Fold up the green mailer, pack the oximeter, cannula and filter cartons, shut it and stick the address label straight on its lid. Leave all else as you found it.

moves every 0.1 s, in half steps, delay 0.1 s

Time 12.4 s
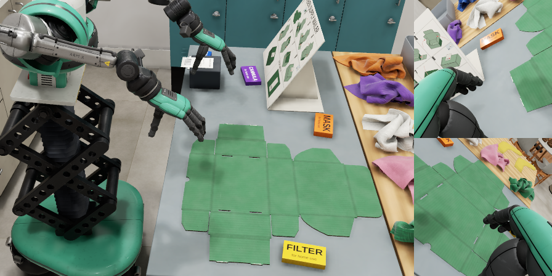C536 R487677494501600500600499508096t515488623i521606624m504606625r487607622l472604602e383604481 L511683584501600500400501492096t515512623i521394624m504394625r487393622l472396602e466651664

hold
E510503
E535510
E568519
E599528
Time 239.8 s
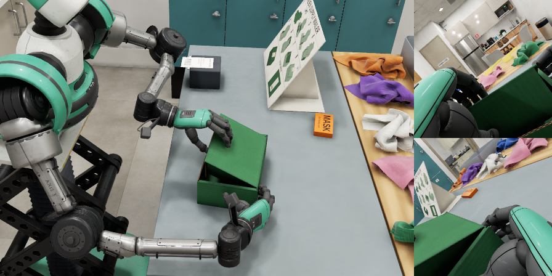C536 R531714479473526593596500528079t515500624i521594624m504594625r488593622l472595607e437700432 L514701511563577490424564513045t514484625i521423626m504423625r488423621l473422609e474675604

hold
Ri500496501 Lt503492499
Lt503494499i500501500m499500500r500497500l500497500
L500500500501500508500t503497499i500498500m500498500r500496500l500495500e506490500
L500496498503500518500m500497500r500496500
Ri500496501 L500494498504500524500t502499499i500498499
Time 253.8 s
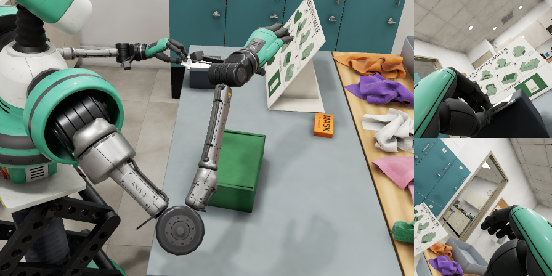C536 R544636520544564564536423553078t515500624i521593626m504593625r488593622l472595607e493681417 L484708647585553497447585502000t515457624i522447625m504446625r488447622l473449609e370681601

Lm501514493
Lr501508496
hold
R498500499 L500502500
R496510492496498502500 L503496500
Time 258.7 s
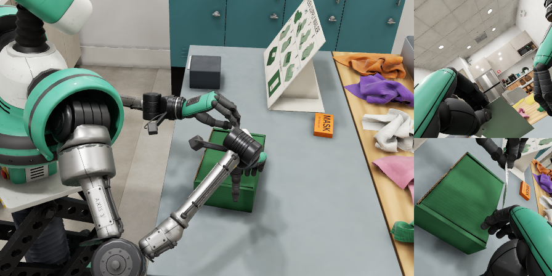C536 R527698471500600501523499597078t515500624i521593626m504593625r488593622l472595607e466684397 L523681507583553483448585511000t515455623i521446625m504447625r488454619l473449609e409696573

R502500507t500509500i500493500m500492500r500492500l500493502 L494514501504506498500t503466479m501515491
R506500512t500513500i500489500m500488500r500489500l500489502 L490524500510512497500
R506500515t500512500i500490500m500488500r500489500l500490501 L490530500510510497500
R507498518t500511500i500490500m500488500r500488500l500489500 L492530501504506498500
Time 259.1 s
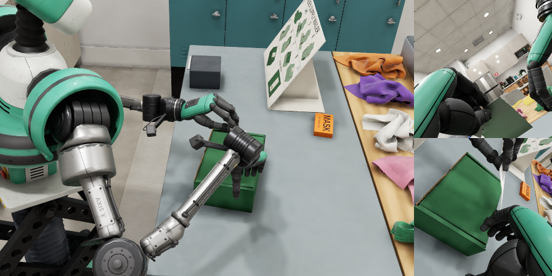C536 R527698472500600501523499597064t515508624i521587626m504586625r488587622l473588609e467683397 L522684507583553482449585516000t515455623i521446625m502447625r488454619l473449609e407696575

R505498516t500510500i500489500m500488500r500488500l500488500 L492530501
R506498515500500500500t500509500i500489500m500495500r500495500l500495500 L489528502500502500500e481512498
R505500516t500502500i500494500m500495500r500495500l500495500 L486526502e480512500
R507500518t500502500i500496500 L482526504e477514497
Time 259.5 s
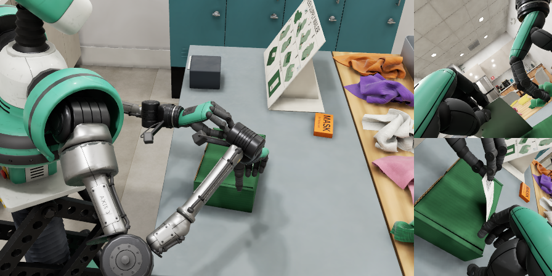C536 R528698475500600500523500597038t515520624i521574626m504572625r488573622l473575609e470682398 L520690507583553480451585519000t514455623i520445625m501447625r488454619l473449609e403699574

R505500516t500502499i500497499 L481524505
R506498515500502500500t501513497i500491498m500496499 L481526505t504466480i499527485m504515491
R506498515t499500500i500499500m500499500 L481526505
R508498516t500507499i500497499m500498499 L482526504
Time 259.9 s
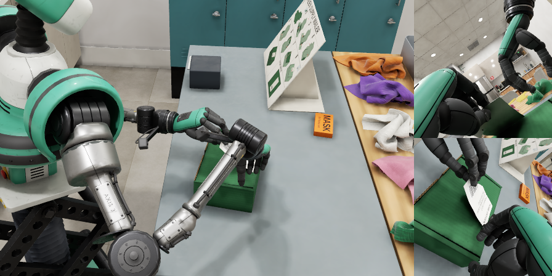C536 R530698479500600500524500597029t516525623i521568625m504570625r488571622l473573609e474680398 L516696508583553480451585519000t514455623i520446625m502447625r488454619l473449609e398702574

R507500518t499495502i500504501m500502501 L482526504
R505500516m500501500 L483526502
L490516503
Rt500498500
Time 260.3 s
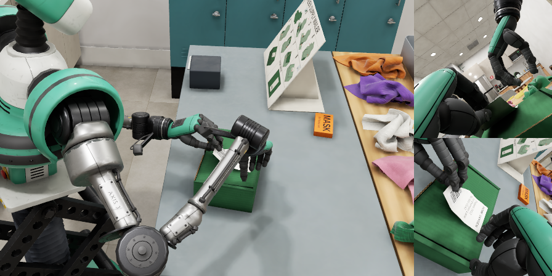C536 R531698482500600500524500597028t515526624i521568625m504569625r488571622l473573609e477678399 L512701509583553480451585519000t515455623i520446625m505447625r488454619l473449609e391706571

R500500500
hold
hold
Lt503467481m500515491
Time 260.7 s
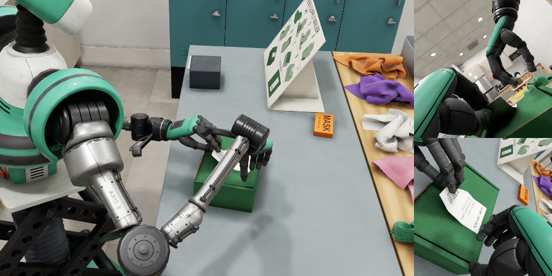C536 R531698483500600500524500597031t515524624i521569625m504569625r488571622l473573609e477678399 L512702509583553480451585519000t515455623i520446625m505447625r488454619l473449609e390706571

R500502520
R502504557
R505508582
R506510585500502500500
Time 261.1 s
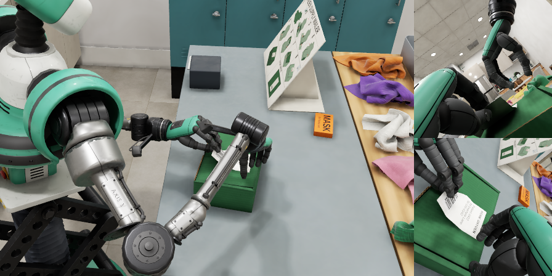C536 R531698488500600500524500597031t515524624i521569625m504569625r488571622l473573609e481676400 L512702509583553480451585519000t515455623i520446625m506447625r488454619l473449609e390706571

R505512569
R502518550
R500524530
R499528512
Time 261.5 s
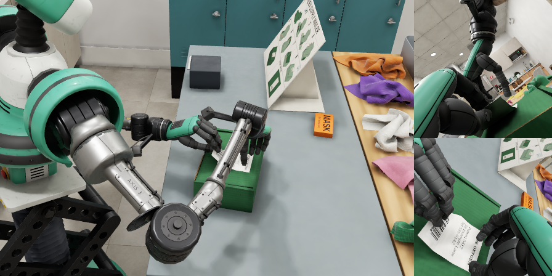C536 R533701503500600499525501597031t515524624i521569625m504569625r488571622l473573609e491673407 L512702509583553480451585519000t515455623i520446625m506447625r488454619l473449609e391706571

R500522503
R500512500
R500502500
hold
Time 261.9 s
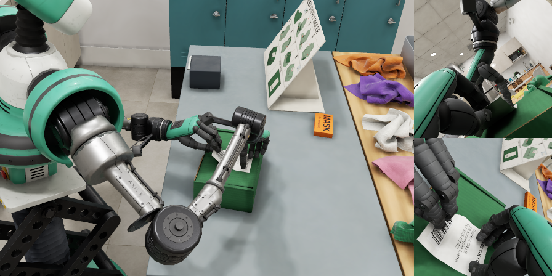C536 R532706504500600500525500597031t515524624i521569625m504569625r488571622l473573609e490675408 L512702509583553480451585519000t515455623i520446625m506447625r488454619l473449609e391706571

hold
R500502500
R500508500
R500514500
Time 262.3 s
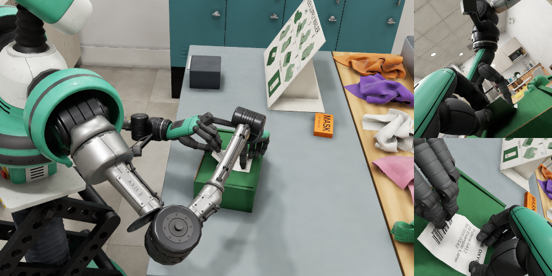C536 R532706504500600500525500597031t515524624i521569625m504569625r488571622l473573609e490675408 L512702509583553480451585519000t515455623i520446625m506447625r488454619l473449609e390706571

R500518500i500501500
R500522500m500501500 L500500500
hold
R500524497i500502500m500502501
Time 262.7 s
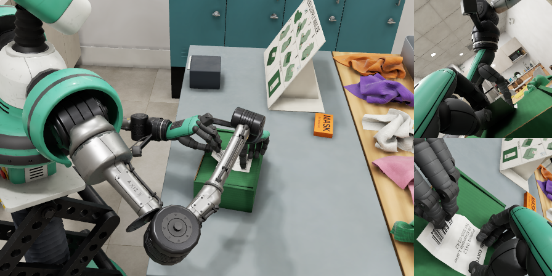C536 R532706504501600500525499597031t515523624i521569625m504569625r488571622l473573609e490675408 L512702509583553480451585519000t515455623i520446625m506447625r488454619l473449609e390706570

Ri500501500
Rt501505500i500498500m500499501
R500524500t501511498i500494499m500498500
Rt502517496i500492498m500496499
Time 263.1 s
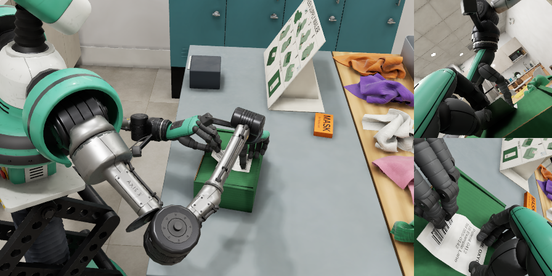C536 R532706504501600500525500597031t515523624i521569625m504569625r488571622l473573609e490675408 L511702509583553480451585519000t515455623i520446625m506447625r488454619l473449609e390706570

Rt501516496
Rt501511498i500499500m500498500 L500500500500500500500t502482492i499514493m499508495
R500522500t500501500i500503501m500501501 Lt501500500i500501500m500501500
R500522497t499495502i500506502m500503502 Lt500501500i500499500m500499500r500499500l500499500
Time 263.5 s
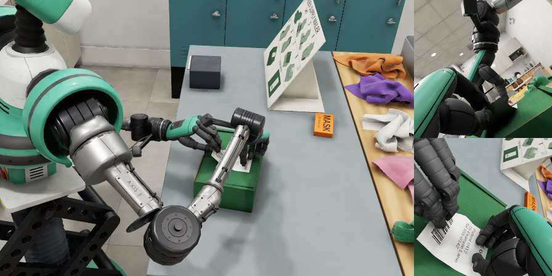C536 R533707505501600500525499597012t516536621i521561623m504565623r488571622l473573609e490675408 L511702509583553480451585519000t515455623i520446625m506447625r488454619l473449609e390706570

R500524497t499493502i500507502 Lt500502500i501498500m501498500r500498500l500498500
Rm500504502 Li500498500m501498500r500497500l500497500
Rt499491503i500508502 Lt500502500i500497500m501497500r500496500l500496500
R500526497 Lt500511500i500492500m500492500r500491501l500489500
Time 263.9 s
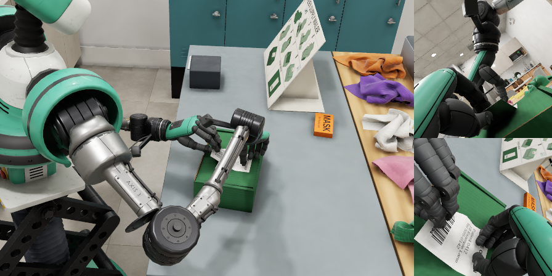C536 R532707505501600501525499597012t516536621i521561623m504565623r488571622l473573609e490675408 L511702509583552480451585519000t515458624i520444625m507444625r488452619l473447609e390706570

Rt499490503 Lt500513500i501494500m498494500r499490502l500491500
L504500501t500513500r499489502
Ri500505502m500502502r500491500l500492500 Lt500508500r499492502l500496500
Lm499500500
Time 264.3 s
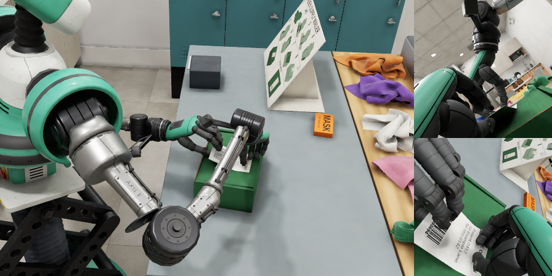C536 R532707504501600501525499597013t516536621i521562623m504566623r488571622l473573609e490675408 L511702509583552480451585519017t515470624i521438625m506438625r488442621l473438609e390706570

hold
Ri500506502 Lt499500500
Lt499499500
Lt499497500
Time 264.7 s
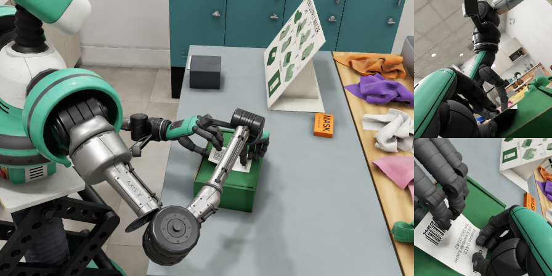C536 R532707505501600501525498597013t516535621i521561623m504565623r488562622l473565609e490675408 L511702509583552480451585519021t516474624i521438625m505438625r487437622l473435609e390706570

Lt499497500
Lt499497500
L506502502t499497500
hold
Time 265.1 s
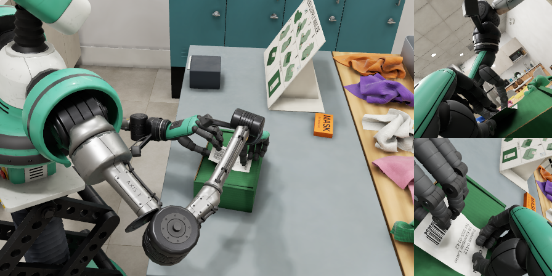C536 R532707505501600501525499597012t516536621i521561623m504565623r488562622l473565609e490675408 L511702509583552480451585519018t515471624i521438625m505438625r487437622l473435609e390706570

L506502502
Lt498499500
hold
hold
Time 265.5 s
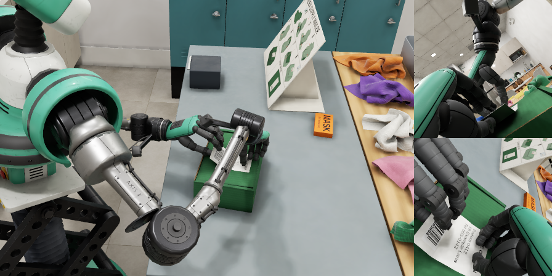C536 R532707505501600501525498597012t516536621i521561623m504565623r488562622l473565609e490675408 L512702509583552480451585519016t516469624i521438625m505438625r487437622l473435609e391706570

L502502501
L500502503t498501500
L499502502
L499502502t499501500
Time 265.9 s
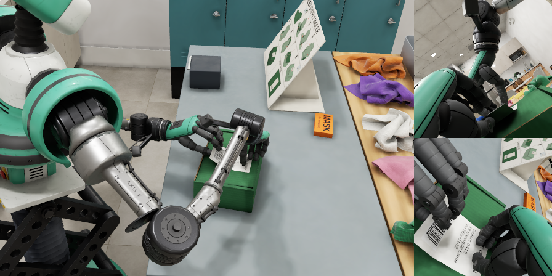C536 R532707505501600501525498597012t516536621i521561623m504565623r488562622l473565609e490675408 L511702509583552480451585519015t515468624i521438625m505438625r487437622l473435609e390706570

L499502502t501501500
L499502502
L497502500t501500500
L497502500
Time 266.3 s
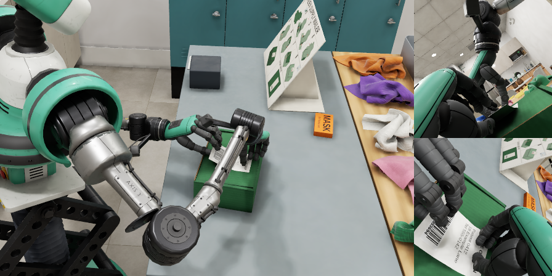C536 R532707505501600501525499597012t516535621i521561623m504565623r488562622l473565609e490675408 L510702510583552480451585519016t515469624i521438625m505438625r487437622l473435609e389706571

L499502502
L498500503
L495500504
L490500503
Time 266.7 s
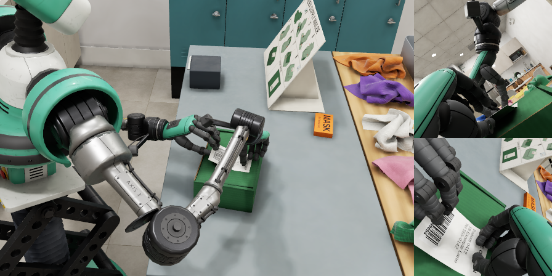C536 R532707505501600501525499597012t516536621i521561623m504565623r488562622l473565609e490675408 L509702510583552480451585519016t515469624i521438625m505438625r487437622l473435609e388706571

L485496503
L481490505
L475484506e485488526
L471482508
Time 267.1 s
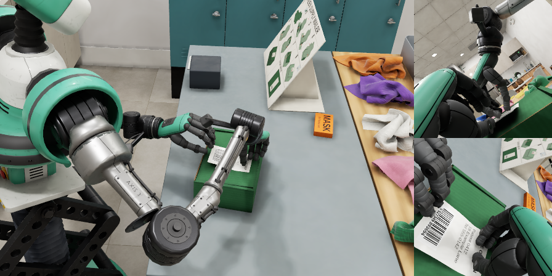C536 R532707505501600501525499597012t516536621i521561623m504565623r488562622l473565609e490675408 L505701510583552480451585519016t515469624i521438625m505438625r487437622l473435609e385706573

L481486505
hold
hold
hold
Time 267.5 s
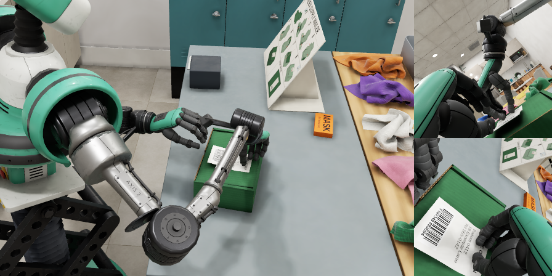C536 R532707505501600501525499597012t516536621i521561623m504565623r488562622l473565609e490675408 L501698511583552480451585519016t515469624i521438625m505438625r487437622l473435609e383704577

hold
L474482518
Rt499489503i500507502m500504502r500503500l500502500 L445466539500498503500
Rt499487503i500510502m500506502r500507500l499506500 L442468569500496507500
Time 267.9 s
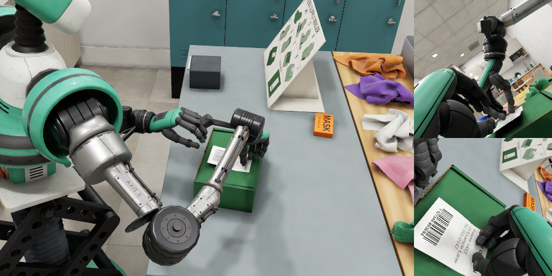C536 R533707505501600501525498597012t516536621i521561623m504565623r488562622l473565609e490675408 L499696513583552480451585519016t515469624i521438625m505438625r487437622l473435609e381703579

R500524497t499486503i500511502m500507502r500510500l500509500 L458482594500494510500e443436575
R500512497t499485503i500512502m500508502r500508500l500508500 L469488607500494513500e441426573
R498496499t499482504i500514503m500508503 L470490608500494513500e437422563
R498482499t499483503i500512503m500508503 L469490607500496513500
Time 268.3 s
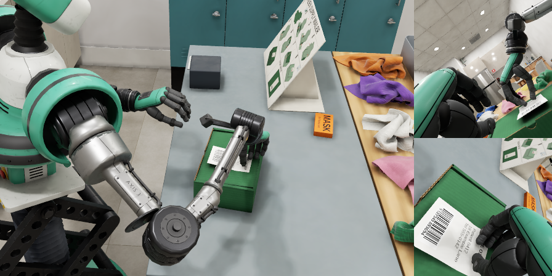C536 R532707504501600501525499597020t516532622i521565624m504568624r488571622l473573609e490675408 L488691530580558483445582517016t515469624i521438625m505438625r487437622l473435609e369691593

R493472500500500500500t499489501i500507501 L469490607500494513500
R478478503t500500499i500499500m500501500 L467488606499494512500
R465494506t500504499i500496499m500498499 L467488606500494510500
R474510505t500505500m500497499 L465490605502494511500
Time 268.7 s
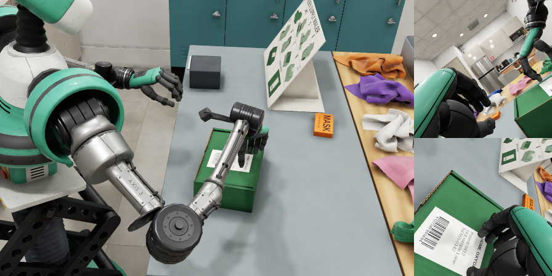C536 R530702505500600500525500597045t515516625i521577626m504575626r488573622l473575609e490674407 L481689553575565486437576515016t515469624i521438625m505438625r487437622l473435609e355674602

R489520504t500503500 L467490603502492514500
R498522503 L467488593499492517500
R500522500 L467486583501492518500
R500516497 L469486567501492516500
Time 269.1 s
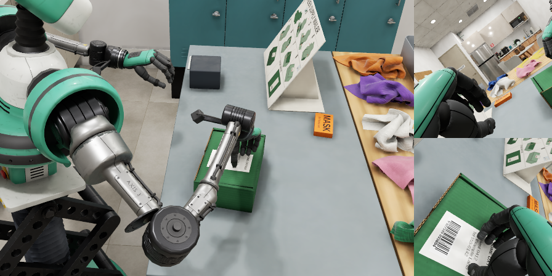C536 R527706506500600500525500597037t515521624i521573625m504573625r488573622l473575609e489674407 L473687574569572490429570512016t515469624i521438625m505438625r487437622l473435609e343656604

R500514497 L476488547500492513500
R501518498 L483492535500494513500
R501520498 L486492532500494513500
R501524498 L485492529500496513500
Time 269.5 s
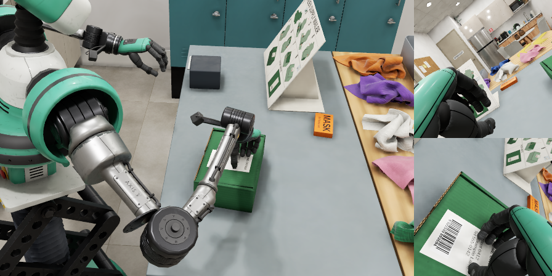C536 R527706505501600501525499597037t515521624i521573625m504573625r488573622l473575609e489675406 L467684586562578494422562508016t515469624i521438625m505438625r487437622l473435609e338645603

R500526497 L485492529500496513500
R500528497t501505500i500497500m500499500 L479488544499492517500
Rt501511498i500494499m500498499 L467480563499488524500
Rt501515497i500492498m500496499 L457474576500486530500
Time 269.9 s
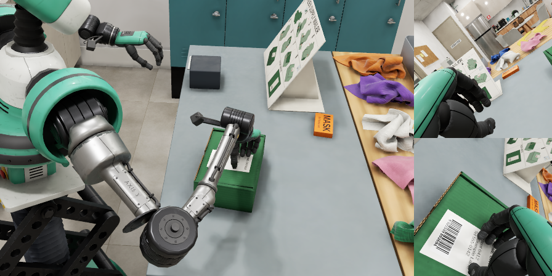C536 R527706505501600501525499597037t515521624i521573625m504573625r488573622l473575609e489675406 L463682594554584496416554504016t515469624i521438625m505438625r487437622l473435609e334642601

R501530498i500492499 L455470582500486533500
R502524501t502512498 L459472577500486533500
R502514504t501508500i500500501m500500501 L469480564499488527500
R502502501t500500501i500503501m500502501 L479488544499492517500
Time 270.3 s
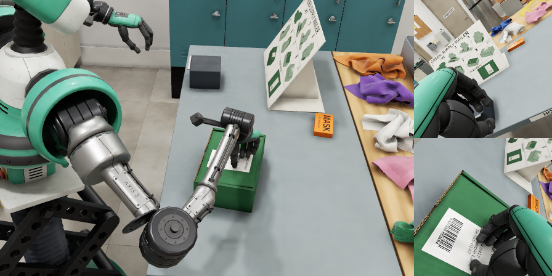C536 R527707505501600500525500597022t515529622i521565624m504568623r488573622l473575609e489675406 L452677610535594501406535494016t515469624i521438625m505438625r487437622l473435609e330638598

R501486498t500496501i500506501 L489492524501496508500
R493476500t500494501i500506501m500504501 L494494511501496506500
R479474504t500492501i500505501m500502501r500499500l500499500 L495496506
R470488507t500493501i500504501m500502501r500501500l499500500 L495498506500498503500
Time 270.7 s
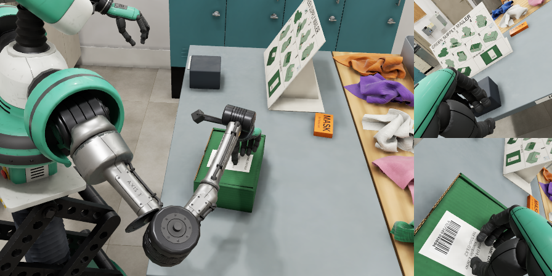C536 R527704505500600500525500597026t515528623i521569625m504570624r488573622l473575609e489674406 L448675617526597502404526490016t515469624i521438625m505438625r487437622l473435609e330638598

R467500507 L497500508
R475512503r500501500l500501500 L498498506500500503500
R489518501 L498498506
R497522500 L496498505500498503500
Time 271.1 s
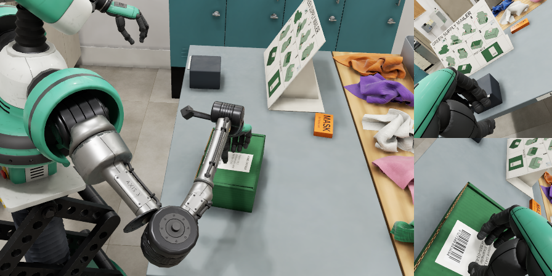C536 R520704507500600500525500597036t515522624i521572626m504572625r488573622l472575609e489674405 L447674618524597503404524489016t515469624i521438625m505438625r487437622l473435609e331638598

R500524500 L496500505
R500522500 L496498505
R500524500 L498498506499500502500
R500526500m500502500 L501500506500498503500
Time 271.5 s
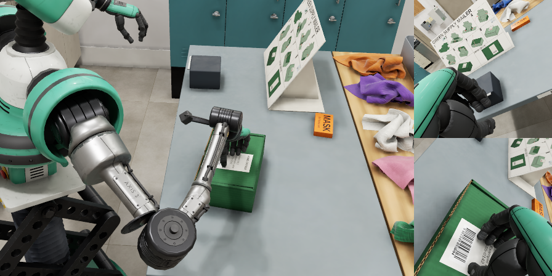C536 R520707507501600501525499597035t515521624i521572625m504571625r488573622l473575609e488675405 L446674619523597503403523488016t515469624i521438625m505438625r487437622l473435609e331638598

R501528498t500500501 L502500504500498503500
Rm500502501 L502500504
Ri501502500 L501500506
R501520498m500501501 L502500504
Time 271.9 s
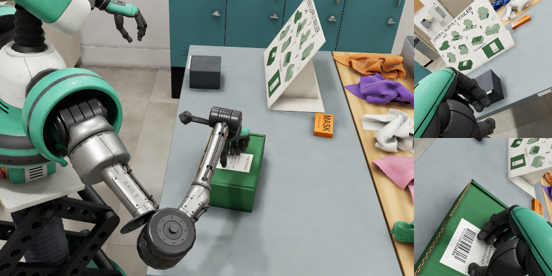C536 R520707507501600501525499597036t515521624i521572625m504572625r488573622l473575609e488675405 L446674620522598503403522487016t515469624i521438625m505438625r487437622l473435609e331638598

R501508498 L503500502500500503500
R501494498m500501501 L503498502
R500478500
R488472503i500499500 L499498502
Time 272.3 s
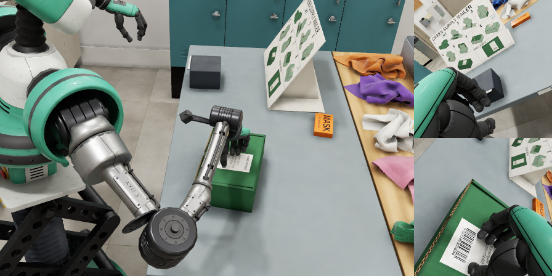C536 R520706507500600500525500597037t515521625i521573625m504573625r488573622l473575609e488675405 L446674621520598503403521488016t515469624i521438625m505438625r487437622l473435609e331638598

R468480506
R462496506m500499499
R471510505
R485518503
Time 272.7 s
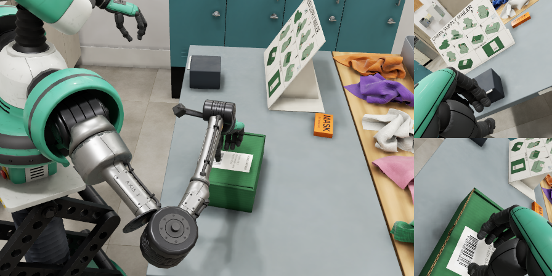C536 R515702508500600500525500597037t515521625i521572625m504573626r488573622l473575609e488674405 L445674621521598503403521488016t515469624i521438625m505438625r487437622l473435609e331638598

R494522501
R500522500
R500522500
R500520500
